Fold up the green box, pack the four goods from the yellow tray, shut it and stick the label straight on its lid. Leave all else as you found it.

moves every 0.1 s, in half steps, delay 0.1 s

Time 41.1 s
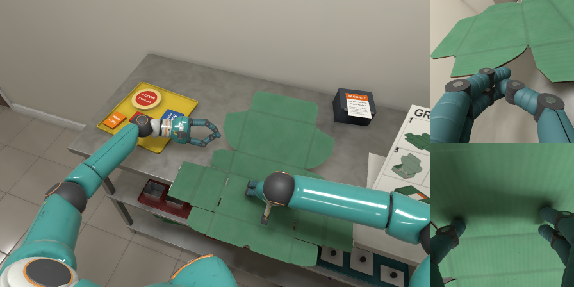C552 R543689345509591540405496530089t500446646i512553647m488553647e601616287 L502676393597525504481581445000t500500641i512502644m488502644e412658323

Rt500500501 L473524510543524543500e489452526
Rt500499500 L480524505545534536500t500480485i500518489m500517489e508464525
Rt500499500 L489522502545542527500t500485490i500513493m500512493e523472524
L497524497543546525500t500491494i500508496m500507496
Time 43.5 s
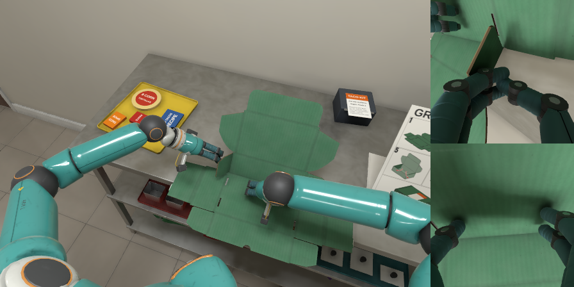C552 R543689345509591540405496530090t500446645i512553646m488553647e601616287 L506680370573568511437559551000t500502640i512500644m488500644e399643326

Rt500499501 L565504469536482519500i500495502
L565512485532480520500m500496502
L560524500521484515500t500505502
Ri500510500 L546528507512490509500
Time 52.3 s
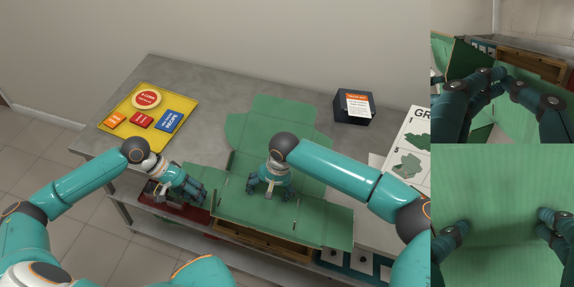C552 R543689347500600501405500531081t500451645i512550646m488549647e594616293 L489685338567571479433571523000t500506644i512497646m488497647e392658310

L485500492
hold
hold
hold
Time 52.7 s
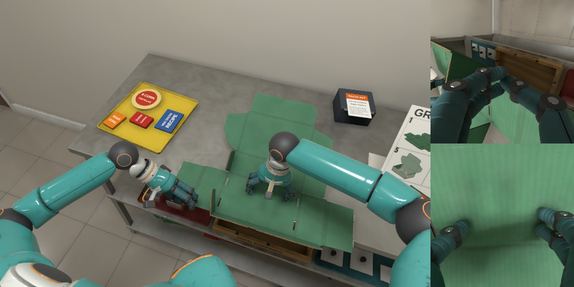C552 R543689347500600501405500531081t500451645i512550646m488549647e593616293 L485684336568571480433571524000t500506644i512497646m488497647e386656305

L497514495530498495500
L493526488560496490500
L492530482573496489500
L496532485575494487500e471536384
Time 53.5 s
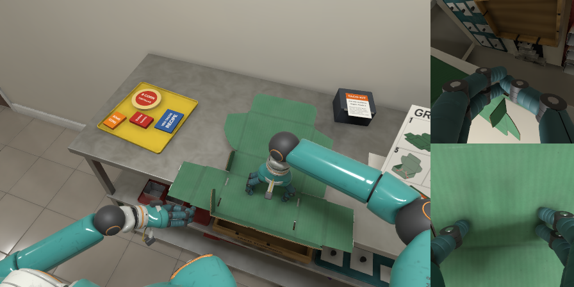C552 R543689347500600501405500531081t500451645i512550646m488549647e593616293 L484697334577552538439541567000t500506644i512497646m488497647e377666272

L508518535521498499500
L500476533497498503500
L498444524478498507500
L501426515467500510500e495478573
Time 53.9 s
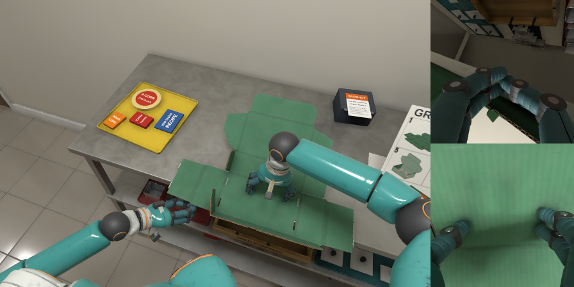C552 R543689347500600501405500531081t500451645i512550646m488549647e593616293 L484698340576547545438534570000t500506644i512497646m488496647e380670269

L512420511465500510500
L525422508465500510500
L538430505469500511500
L549438504471500509500
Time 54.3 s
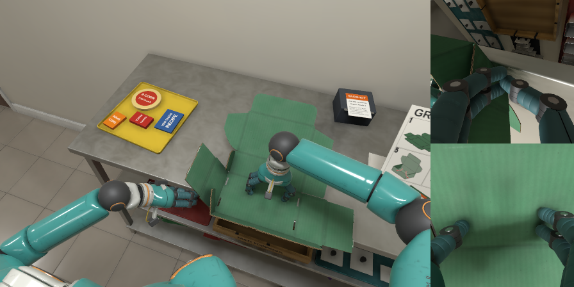C552 R543689347500600501405500531081t500451645i512550646m488549647e594616293 L487682342572562531435545561000t500506645i512497646m488497646e381666286

L561456503473500508500
L572470501478500507500
L575486496482500506500
L570496492486500505500
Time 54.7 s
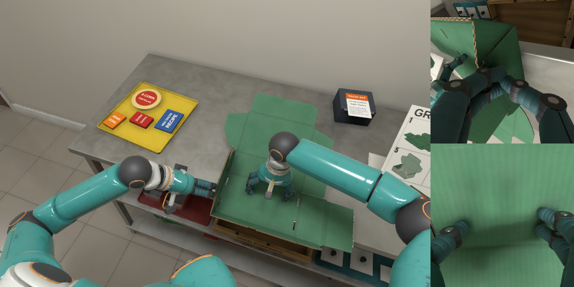C552 R543689347500600501405500531081t500451645i512550646m488549647e593616293 L501673341568570520432551553000t500506645i512498646m488497646e394663307

L545500494
L513500499
L466506506505500497500e464504469
L429510512514500495500
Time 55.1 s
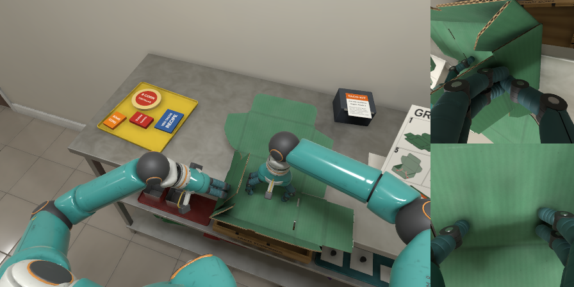C552 R543689347500600501405500531081t500451645i512550646m488549647e593616293 L507673340567572517431552551000t500506645i512499645m488497646e404664314

L413524510520500493500
L417538504525500492500
L432556500529500491500
L451564500527500492500
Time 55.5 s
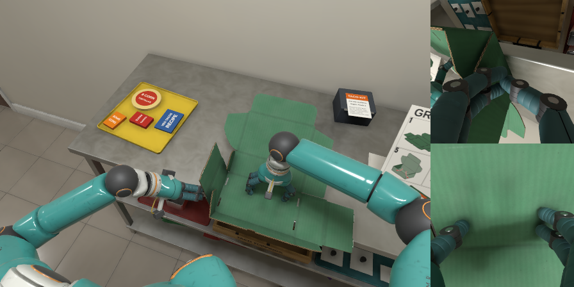C552 R543689347500600501405500531081t500451645i512550646m488549647e593616293 L489679342571565528434547558000t500506645i512498646m488497646e386663297

L473544502517500496500e477512433
L491518502
hold
hold
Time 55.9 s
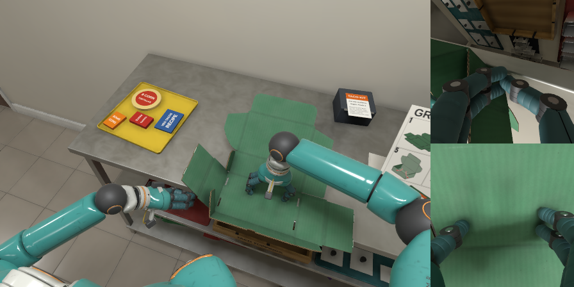C552 R543689347500600501405500531081t500451645i512550646m488549647e593616293 L484686342573559534436543563000t500506645i512498646m488497646e380665283

R504504493 L491488485494498507500m500501499
R506484493499500504500t500508500i500496500m500492500 L482476471488496514500t500511502i500488503m500489502
R510468492503500505500t500521498i500486500m500482499 L488466466485494521500t500530504i500472504m500472503
R515462491506500508500t500534494i500476498m500473497e534474479 L497464470482494524500t500542501i500458501m500459501e518486560
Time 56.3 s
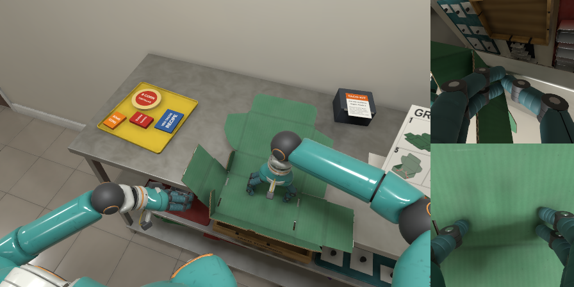C552 R544687346499600501405499531077t500454646i512549646m488546647e595616292 L482683338568566532431542560003t500512646i512492647m488491647e378663284

R518478486510498509500t500537489i500470496m500470494 L511466480479492528500t500537498i500460498e564526575
R522492485510498509500t500497502i500499501m500499501 L524468487478492530500t500522497m500474497e600542588
R524494485510498511500t500493505i500500502m500500503 L531468491478492532500e607516611
R529494484514498512500t500495506i500498502m500501503 L537464491475490535500
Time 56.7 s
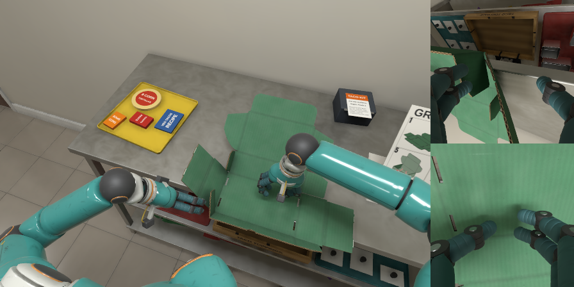C552 R548682343493599509405491530030t500479643i512529646m488524645e603612287 L484675333552582525421534550084t500552646i512450647m488452648e390666299

R531496481516498512500t500502501i500495500 L542460490472488540500e621442639
R534490479515498514500t500505500i500494500m500495500 L547460495471488544500e622414631
R536492480515498514500t500505500i500494500m500495500 L549466500473488545500e607396609
R534496479515498514500m500495500 L550478504480490532500e585410574
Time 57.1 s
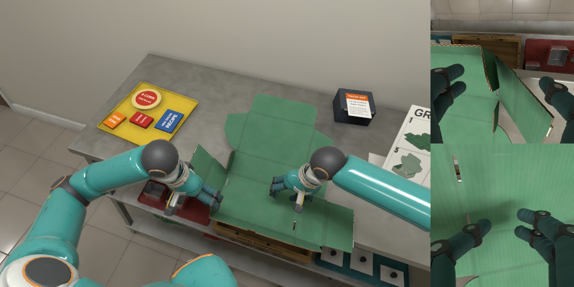C552 R554680339484597520406479527027t500479645i512525647m488522647e614611276 L493667331523597510409517538089t500554645i512447646m488447646e415655326

R522494487510498509500t500505500i500495500m500495500 L534486506490496514500e543450535
R508500494503498503500t500505500i500494500m500495500
Rt500505500i500495500m500495500
R498502501t500505500i500494500m500495500
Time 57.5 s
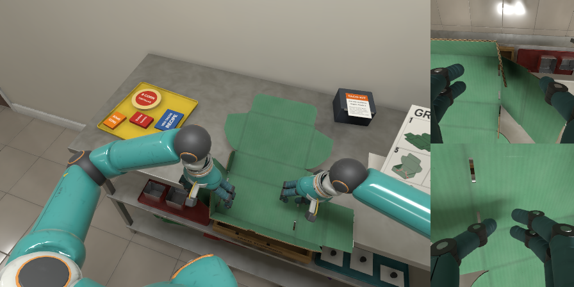C552 R558679337479594526407472524014t500485645i512518647m488516647e620612268 L498665331512599505407509535089t500554645i512447646m488447646e427643336

Rt500505500i500494500m500495500
R500500500t500505500i500494500m500495500 L500500500
R505498497501500502500t500505500i500494500m500495500 L508500502500500502500
R524494485512498509500t500504500i500494500m500494500 L542502514497498505500e532462520
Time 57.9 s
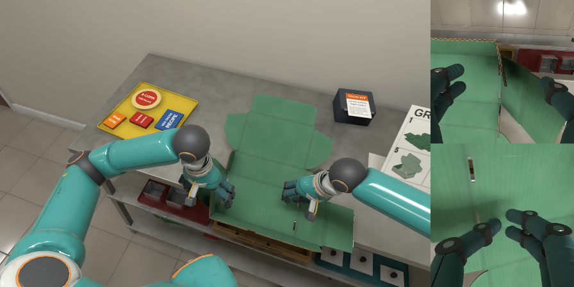C552 R558678337479594526407472524002t500491646i512511647m488510647e620612268 L498665332512599505407510535089t500554645i512447646m488447646e426643336

R541494477519498515500i500494500m500494500 L574506524496496509500e556434532
R533496481514498510500t500508496i500493497m500493497 L578508527496496509500e559430529
Rt500520489i500484492m500484492 L570510527496498507500e555440520
Rt500529480i500477486m500477486 L559512529497498505500e552444515
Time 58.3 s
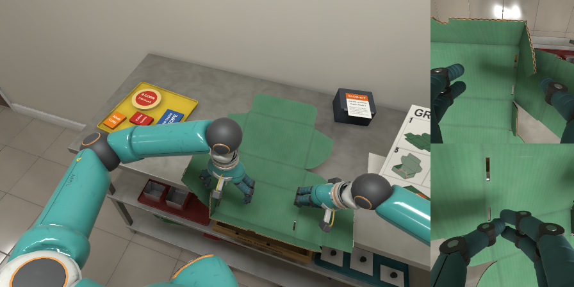C552 R564677334472590535409464519000t500496644i512505646m488504646e626612257 L512666336505600502406504533089t500554645i512447646m488447646e436632341

Rt500522487i500483491m500483491 L555514528497498503500e550452508
Rt500513492i500489495m500489494 L550522523497498503500e547478503
Rt500506497i500495498m500495498 L540528520e540500497
Rt500499500i500499500m500499500 L529540517500500502500
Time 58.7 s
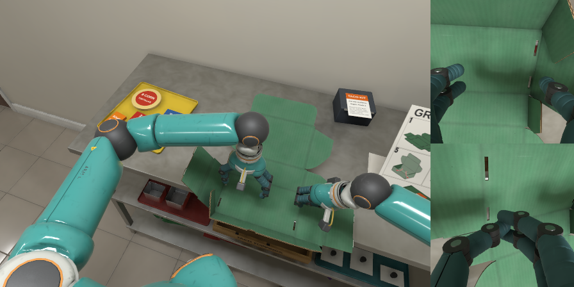C552 R564677334472590535409464519000t500501642i512503645m488502645e626612257 L524670341501600500405501532089t500554645i512447646m488447646e447622343

Rt500496501i500503501m500502501 L519544517500500500500
Rm500502501 L511550513
Rm500502500 L508552510
L504550507
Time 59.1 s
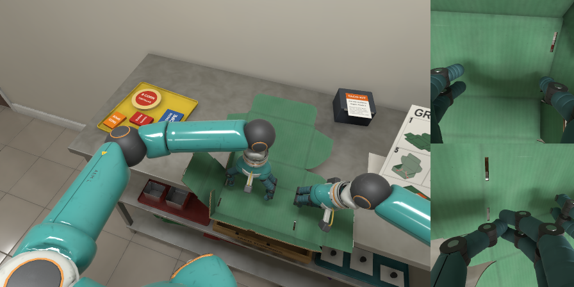C552 R564677334472590535409464519000t500498643i512505646m488504646e626612257 L527679344501600499405501531089t500554645i512447646m488447646e452627342

Rt500498500 L503546503
L500544500
L500536500
Rm500502501 L500520500
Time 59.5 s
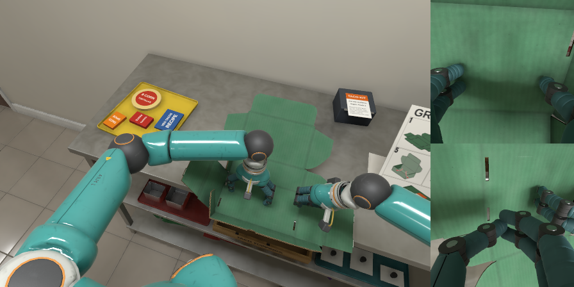C552 R564677334472590535409464519000t500497643i512505646m488504645e626612257 L528689345501600499405501531089t500554645i512447646m488447646e453632340

L500510500
hold
hold
hold
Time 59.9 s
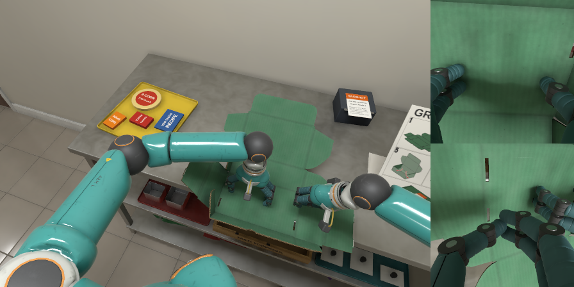C552 R564677334472590535409464519000t500497643i512505646m488505646e626612257 L528689345501600500405502531090t500554645i512448646m488448646e453632340

Li500499501
R501500502
R501500504500500502500 Lt500499501i500498501m500498501
Lm500499501
Rm500499500 Lm500501500
hold
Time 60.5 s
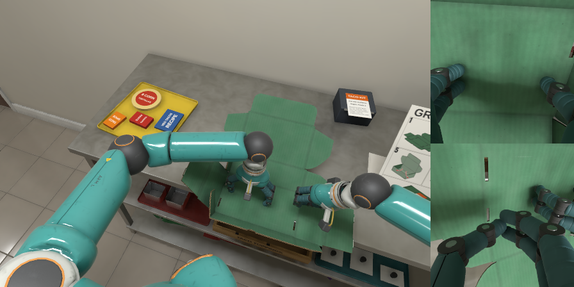C552 R564677334471590534409464519000t500496643i512505646m488505646e626612257 L528689345501600499405501531091t500555645i512448647m488446647e453632340

Rt500500501i500499500
R490500506501500502500 L484512506
R470504511503500505500 L461512517i500497500m500499500
R457506516502500507500 L440512526
R452506519502500509500 L433512531
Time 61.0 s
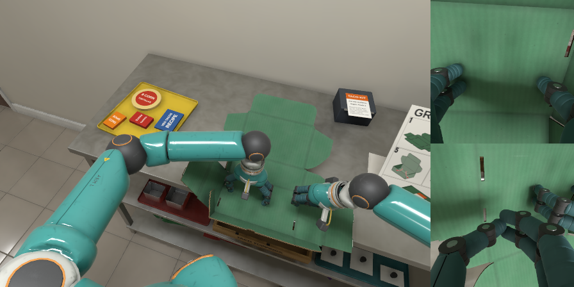C552 R561678335470589535410462519000t500496644i512505646m488505646e625613258 L525689346501600500405501531086t500550646i512445647m488448647e450632341

R454504520502500509500 L433512529t500506500i500502500
R455506516502498509500t500501500 L436512527498502500500t500507500
R455506516504498509500 L434512527t500508500i500503500
R454506518504500509500 L433512529t500508500
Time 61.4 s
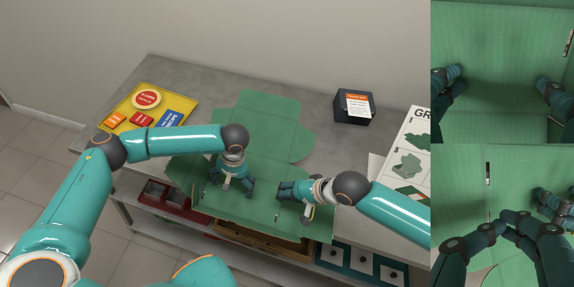C552 R551679339464586536412456518000t500496644i512505646m488505646e622617264 L513689352501600500405501532087t500550646i512444647m488447647e438632341

R466506514m500499499 L433512529i500503500m500501500
L434510527500502498500t500506499i500503500
L434510527i500503500
L436510527i500503500e447490489
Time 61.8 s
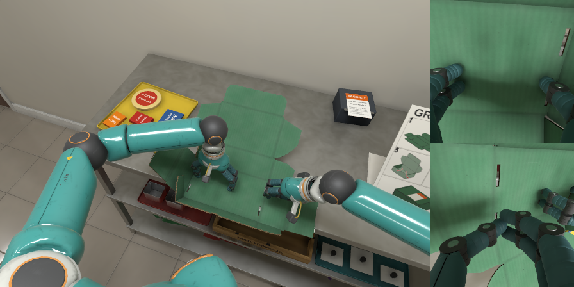C552 R544680342461584538414452517000t500497644i512505646m488505646e619620268 L500689358501600500406501533091t500554646i512446646m488446647e427631340

Rm500498500 L450516521t500503500i500504500e461492490
L473524510m500502500
L487528501498500501500i500503501
R500502502 Lm500501500
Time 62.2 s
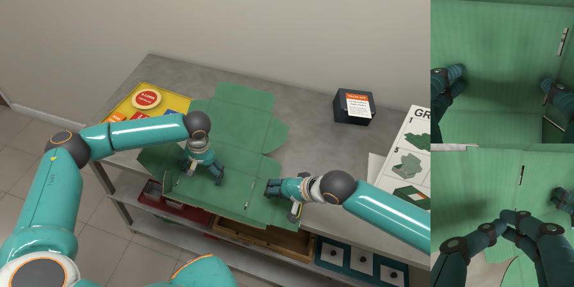C552 R544680341461584538414452517000t500497644i512505646m488505647e619620267 L492689362501600501406501533090t500554645i512447646m488447646e420628339

Ri500498499
Lt500503501
hold
Rm500498499 Lm500501501
R499498504
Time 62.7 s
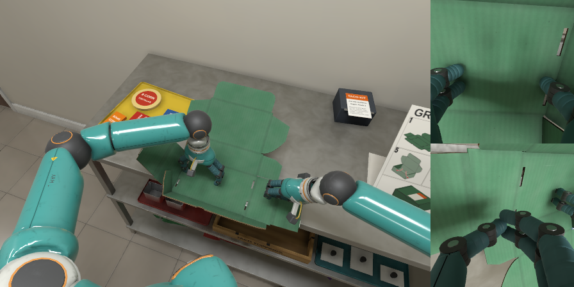C552 R544680341461584538414452517000t500497644i512505646m488505647e619620267 L492689362501600500406501533090t500554646i512447646m488446646e420629339

R499498506 Li500502502
R499498506 Lm500502501
hold
Lm500502500
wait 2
R501500502 L494528501 B500501500
R504500501 L496528499 B500503500
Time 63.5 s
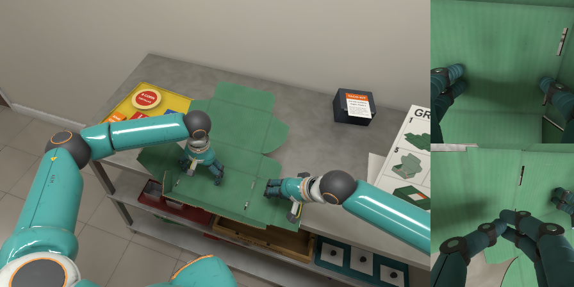C552 R544680342461584538414452517000t500497644i512505646m488505647e619620268 L492689362501600500406501533089t500554646i512447647m488448647e420629339

R506500499 L499528496 B501504500
R509500498 L501528494m500499500 B501506500
R513500497 L506528493 B501508500
R515500496 L508528492 B501509500
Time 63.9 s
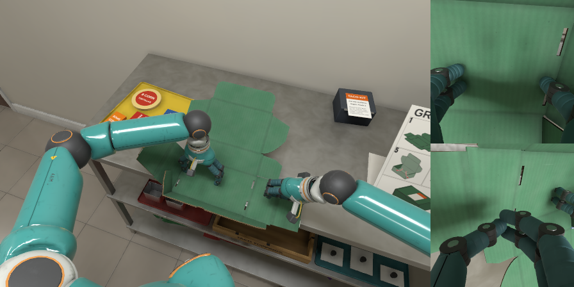C552 R544680342461584538414452517000t500497644i512505646m488505647e619620267 L492689362501600500406501533089t500554646i512447647m488448647e420629340

R518500494t500501500 L511528490 B502510500
R522500493 L513530489t500503500 B502512500
R523502491 L515530489 B502513500
R523502491 L515530487 B502514500
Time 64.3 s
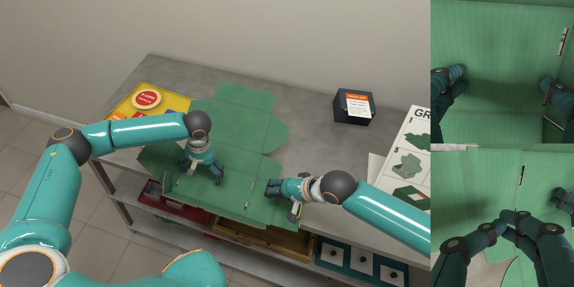C552 R544680342461584538414452517000t500497644i512505646m488505647e617619266 L492689362501600500406501533090t500554646i512448647m488447647e419629343

R525502490e514488477 L517530488i500501501 B502514500
R527500490e514486475 L520530486i500501500 B502515500
R530500489e514490475 L522530485 B502516500
R530502489e515492473 L522528485t500503500 B502516500
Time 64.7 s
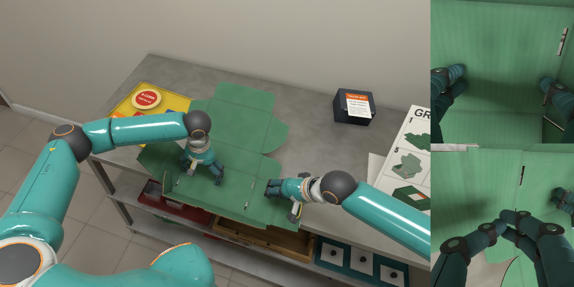C552 R544680341461584538414452517000t500497644i512505646m488505647e614617263 L492689362501600500406501533090t500554645i512447647m488447647e418630346

R530502489 L522528485 B503517500
R530500489 L522528485m500499500 B503517500
R528502488 L522528485 B502516500
R528500488 L522528487i500501501 B502515500
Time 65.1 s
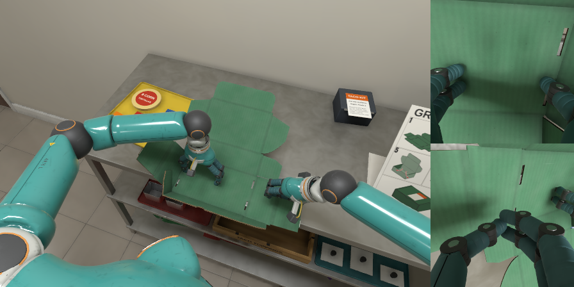C552 R544680342461584538414452517000t500497644i512505646m488505647e611615261 L492689362501600500406501533090t500554645i512447646m488447647e417631350

R528500488 L520528486 B502515500
R528502488 L520528486 B502515500
R523502489 L517528488 B502514500
R523502491 L515528487 B502513500
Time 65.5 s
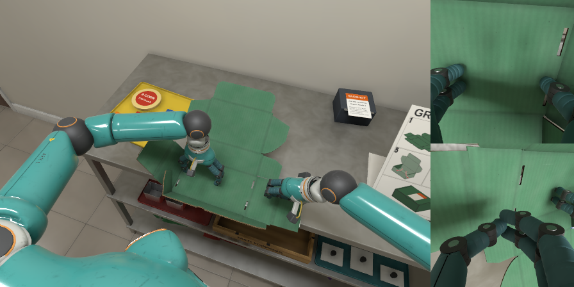C552 R544680341461584538414452517000t500497644i512505646m488505647e607614258 L492689362501600500406501533090t500554645i512447646m488447646e417632353

R522502493 L515528489 B502512500
R518502494 L513528491 B502510500
R516502494 L508528492 B501509500
R515502496 L506528493 B501507500
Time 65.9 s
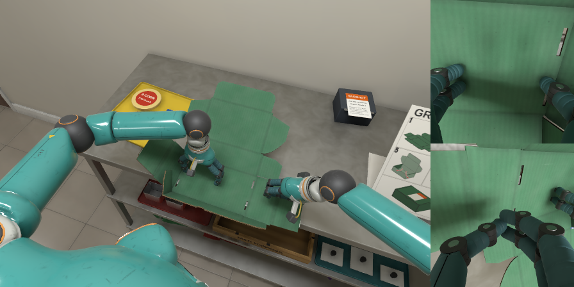C552 R544680342461584538414452517000t500497644i512505646m488505647e603613257 L492689362501600500406501533090t500554645i512447646m488447646e417632356

R511500497 L503528495 B501506500
R508500500 L501528496 B501504501
R504502501 B500503500
Lt500503501
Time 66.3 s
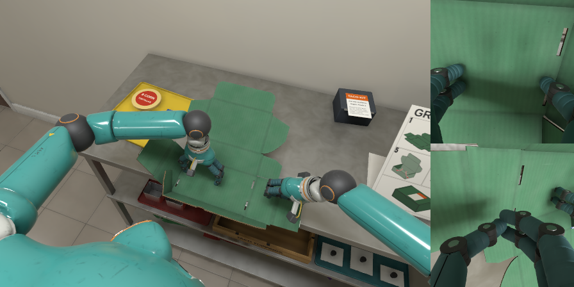C552 R544679342461584538414452517000t500497644i512505646m488505647e602612256 L492689362501600500406501533090t500554645i512447646m488447647e416633357

Li500501502
hold
hold
R503502505 L500504502500500500500t500504500i500501501
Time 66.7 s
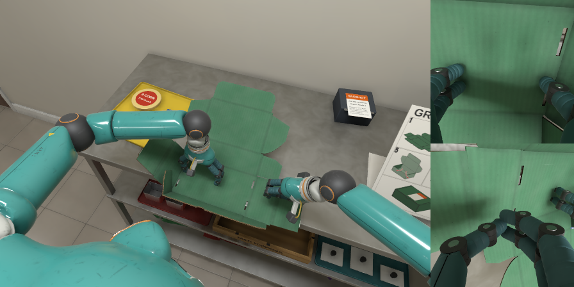C552 R544680341461584538414452517000t500497644i512505646m488505647e601612256 L492689362501600500406501533090t500554646i512447647m488447647e416633357

R514506518501498506500 L500516502
R527508531501498513500 L501528502t500501500
R535512535501496515500 L498530501t500498500i500499500m500501500
R536514538498496516500 Lt500492500i500501500m500504500
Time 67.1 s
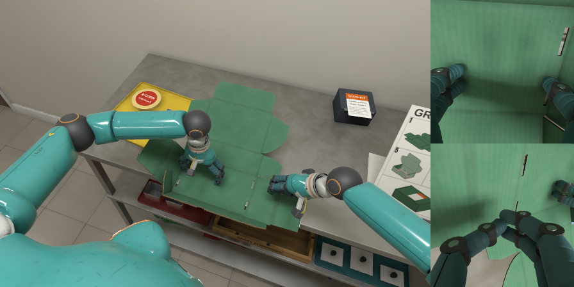C552 R548680345456581538417447516000t500497644i512505646m488505647e601614256 L492689362502600500406502534093t500558645i512448647m488447647e416633357

R536516540498496516500 Lt500488500i500504500m500507500
R533514541501496515500 Lt500490501i500504501m500505501
R536514540499498514500 Lt500492501i500503501m500503501
R538514540499498514500 Lt500493501
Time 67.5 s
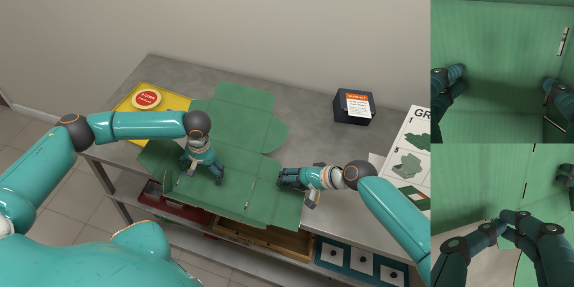C552 R555683353446576536423438513000t500497644i512505646m488505647e600621260 L492689362502600500406502534093t500557645i512447646m488448646e417633357

R537514544501496513500 Lt500494501i500502501m500502500
R536514548501496513500 Lm500501500
R532514561e469522560 Lt500495501i500501501
R529514573t500502500e459514574
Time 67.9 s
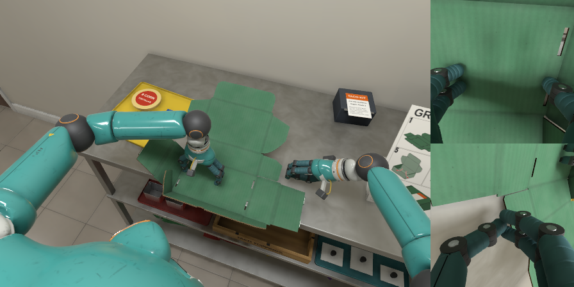C552 R563685362437570535429431511000t500497644i512505646m488505647e596629267 L492689362502600500406502534093t500557645i512447646m488448646e416633357

R510512568500502500500e461510569
R489512553
R472510540t500501500i500499500 Lt500496501m500500501
R464504530
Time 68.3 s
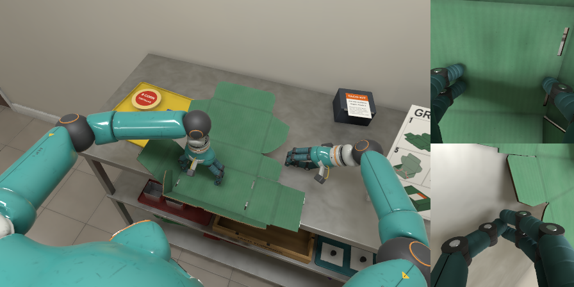C552 R563687374437569535429430512000t500497645i512505646m488505647e588631281 L492689362502600500406502534093t500557645i512447646m488448646e417633357

R473504516t500500499
Rt500500499 Li500500501
R501502504
Rt500501500i500498499
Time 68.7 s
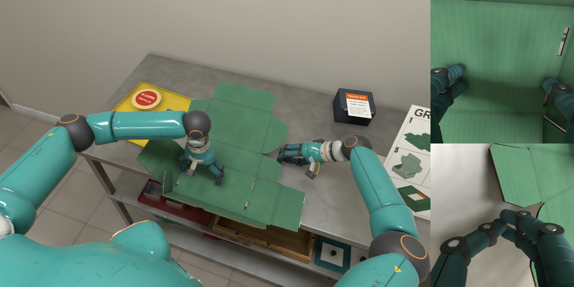C552 R558688377438570535429431512000t500497644i512505647m488505647e586632284 L492689362502600500406502534093t500557645i512447646m488448646e416633357

R500500498t500502500m500497499
R499490477502500499500i500498499
R499480454507500498500t500501500m500498499
R487474443515500496500
R469480443523498491500e547476417
